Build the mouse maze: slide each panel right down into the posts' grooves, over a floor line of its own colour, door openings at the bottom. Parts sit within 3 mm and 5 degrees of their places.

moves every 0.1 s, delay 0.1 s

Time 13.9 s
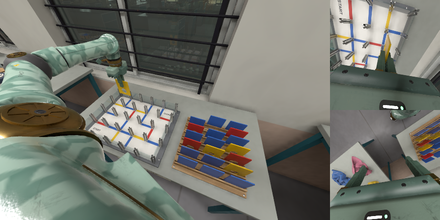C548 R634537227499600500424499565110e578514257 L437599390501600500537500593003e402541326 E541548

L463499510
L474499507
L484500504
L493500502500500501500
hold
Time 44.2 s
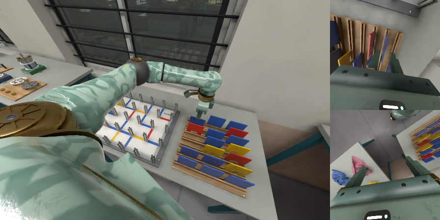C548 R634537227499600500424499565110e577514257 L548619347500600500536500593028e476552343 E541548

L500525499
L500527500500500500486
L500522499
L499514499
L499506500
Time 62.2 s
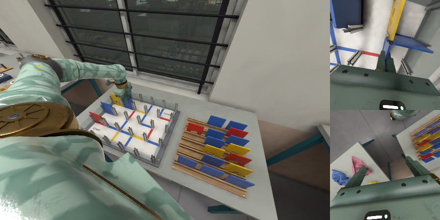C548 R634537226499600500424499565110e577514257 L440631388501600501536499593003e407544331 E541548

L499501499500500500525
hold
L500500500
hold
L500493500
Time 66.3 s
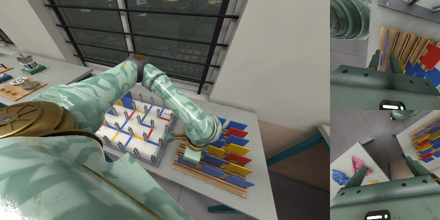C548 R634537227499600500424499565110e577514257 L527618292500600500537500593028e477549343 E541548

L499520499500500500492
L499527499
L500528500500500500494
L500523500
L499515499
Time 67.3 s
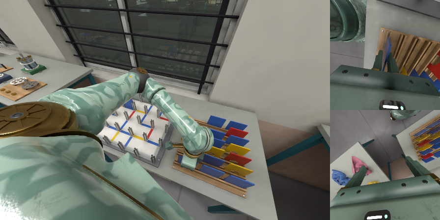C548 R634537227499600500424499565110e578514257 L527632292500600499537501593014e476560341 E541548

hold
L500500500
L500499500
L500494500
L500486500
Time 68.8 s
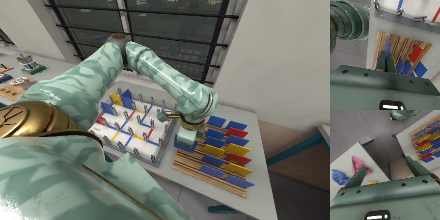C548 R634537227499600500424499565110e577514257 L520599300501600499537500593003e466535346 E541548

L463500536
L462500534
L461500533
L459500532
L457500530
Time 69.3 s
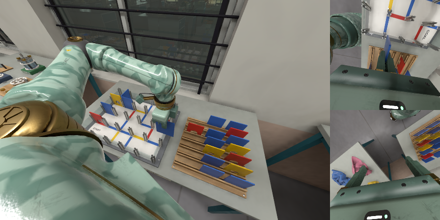C548 R634537227499600500424499565110e578514257 L500599319501600499537500593003e434537344 E541548

L456500528
L455500527
L454500525
L453500522
L452500520501500500500
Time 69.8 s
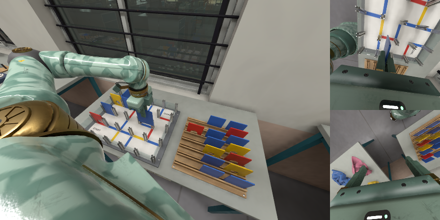C548 R634537227499600500424499565110e578514257 L476599334501600499537500593003e406539329 E541548

L451500518
L450500516501499501500
L450500514e475505462
L450500512e479508462
L449500510
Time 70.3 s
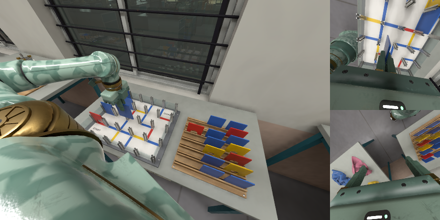C548 R634537226499600500424499565110e578513257 L450599343502600500536499593003e387540308 E541548

L450500508
L456500505
L464500503e492506476
L475500502
L484500501
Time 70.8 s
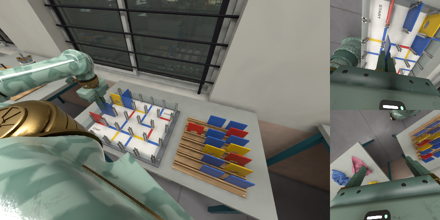C548 R634537227499600500424499565110e578514257 L426599346502600501536499593003e380544290 E541548

L492500500
hold
hold
hold
L499504500
L498509500
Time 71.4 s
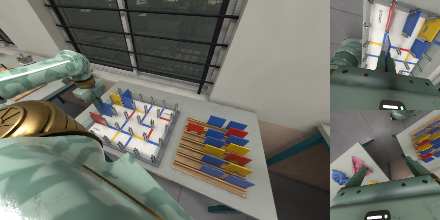C548 R634537227499600500424499565110e578514257 L423600346501600501536499593003e379544288 E541548

L498515500499500500500
L499520500
L500522499e501508501
L500521499e501510500
L500521499e501509501
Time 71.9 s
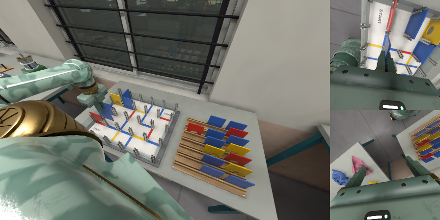C548 R634537227499600500424499565110e578514257 L423610346501600500536500593003e380547288 E541548

L500522500
L500525500
L500529499
L500529499e502509502
L500526499e502509503
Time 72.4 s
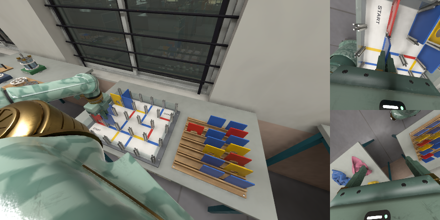C548 R634537227499600500424499565110e578514257 L423622347501600500536500593003e380550290 E541548

L500520499e502505504
L500513499500501500500e501503502
L500506499
hold
hold
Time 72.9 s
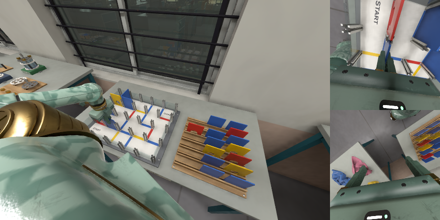C548 R634537227499600500424499565110e578514257 L423631347501600500537499593003e381553292 E541548

L500501499500500500500
L499502499500500500525
hold
hold
L500499500
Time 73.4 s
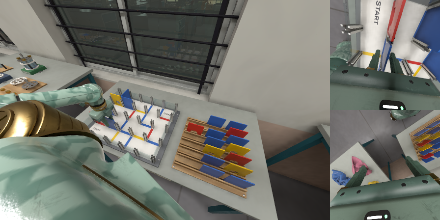C548 R634537227499600500424499565110e578514257 L423632346501600500537499593028e381553291 E541548

L501497499
L500489499
L500479500
L500471500e497494494
L501467500e497495494
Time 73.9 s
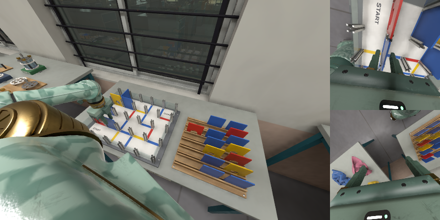C548 R634537227499600500424499565110e578514257 L423626346501600501537499593028e381551290 E541548

L505471500
L512478499
L522488498
L531496497
L541499497e510495531
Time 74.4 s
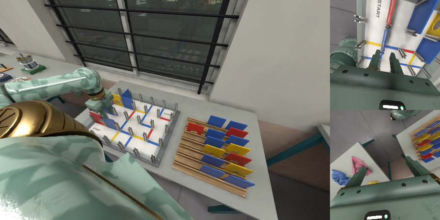C548 R634537226499600500424499565110e578514257 L430614346501600500537499593028e381547291 E541548

L548500496e516495537
L551500495e520494541
L552499495e525492544
L551499495e529491544
L551500495
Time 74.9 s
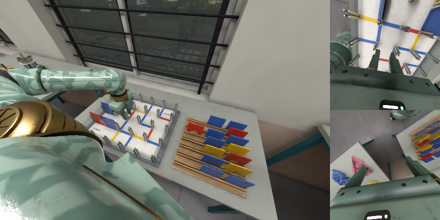C548 R634537227499600500424499565110e578514257 L456614343500600500537500593028e390544312 E541548

L551500495
L552499496
L552499496
L551500496e549490532
L551500495
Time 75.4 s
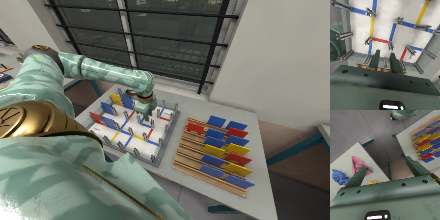C548 R634537227499600500424499565110e578514257 L484615341500600500537500593028e412539334 E541548

L551499496
L551499495
L551499496
L552499496
L551500496500500500500
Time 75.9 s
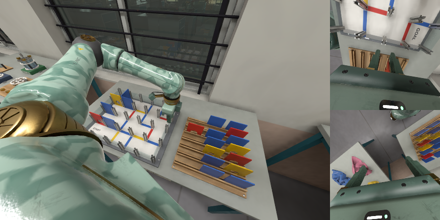C548 R634537227499600500424499565110e577514257 L512614338500600500537500593028e441536345 E541548

L551501496
L550502496
L544505497e544502495
L536507498
L525506499
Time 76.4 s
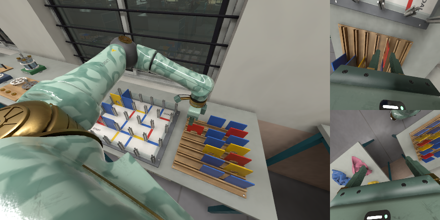C548 R634537227499600500424499565110e577514257 L538616336499600499537501593028e468537346 E541548

L515504499
L507501500
hold
hold
hold
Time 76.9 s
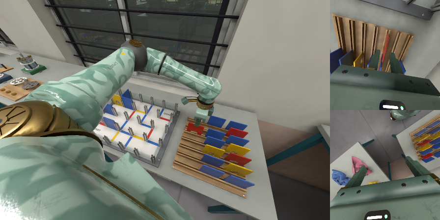C548 R634537227499600500424499565110e578514257 L544618335500600499537501593028e476539344 E541548

hold
hold
L499500501
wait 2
L499499500
hold
L500501500
L500509499
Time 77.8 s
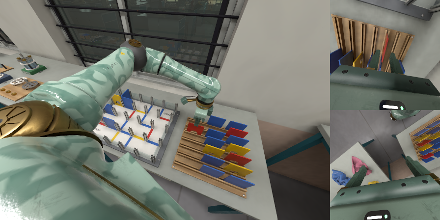C548 R634537227499600500424499565110e578514257 L544618336500600499537500593028e476539344 E541548

L501518498500500500492
L501525499
L500527499501500500494
L499522499
L500515499500500499500
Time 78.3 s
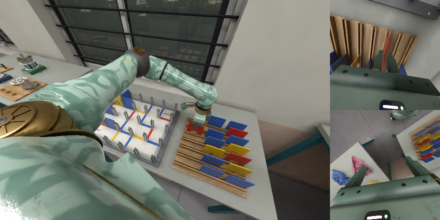C548 R634537227499600500424499565110e577514257 L544628336500600500537500593014e478545343 E541548

L500507500
hold
hold
L499499499500500500486
hold
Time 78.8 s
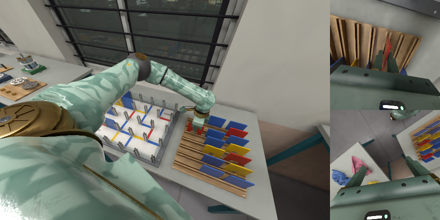C548 R634537227499600500424499565110e578514257 L544632335501600500536500593014e478548343 E541548

hold
hold
L500499500
L500493500
L500486500
L500475500
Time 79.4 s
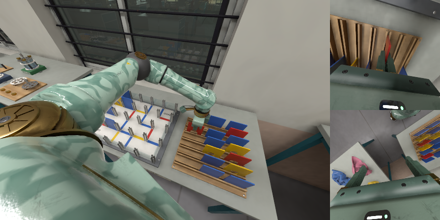C548 R634537227499600500424499565110e577514257 L544631335501600500537500593003e478547343 E541548

L500465500
L500458500
L499456500500499501500
L495459501500496501500
L490463503500493500500
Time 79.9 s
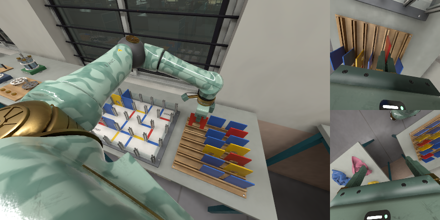C548 R634537227499600500424499565110e578514257 L544611336500600500535500594003e475536344 E541548

L480472507500487500500e480478502
L471479511499483500500e470482503
L463489514499481500500e462489503
L457496516500481500500
L453499517500481500500
